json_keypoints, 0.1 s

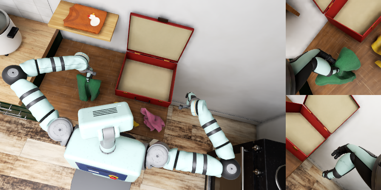R 426 -354 1043, 0 0 -100, 100 0 0, 52, tips 13 7 105, 18 72 105, 3 72 105. L 420 244 993, -48 0 -88, -88 0 48, 1, tips 13 -33 104, 19 -47 105, 3 -46 105. Base. Camera -37 -70 2036, 40 -2 -92, 23 -97 12
{"right": {"points": [426.7, -353.7, 1163.1, 390.0, -353.9, 1043.2, 462.4, -353.9, 1042.9], "thumb": [12.5, 6.9, 104.6], "index": [18.0, 72.1, 105.3], "middle": [3.0, 71.8, 105.4]}, "left": {"points": [478.0, 244.7, 1097.9, 410.9, 244.5, 997.9, 429.4, 244.5, 987.7], "thumb": [13.1, -32.9, 104.2], "index": [19.5, -46.9, 105.2], "middle": [2.9, -46.3, 105.1]}, "base": [0.0, 0.0, 0.000]}

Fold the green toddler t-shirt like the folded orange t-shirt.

{"right": {"points": [426.2, -353.6, 1163.4, 389.4, -353.7, 1043.5, 462.1, -353.7, 1043.2], "thumb": [12.6, 7.5, 104.5], "index": [18.0, 72.3, 105.3], "middle": [3.0, 72.0, 105.5]}, "left": {"points": [491.6, 244.6, 1084.7, 425.2, 244.3, 984.2, 442.8, 244.3, 974.6], "thumb": [16.3, -62.2, 88.9], "index": [15.8, -27.9, 95.4], "middle": [3.6, -36.5, 100.2]}, "base": [0.0, -0.2, 0.000]}
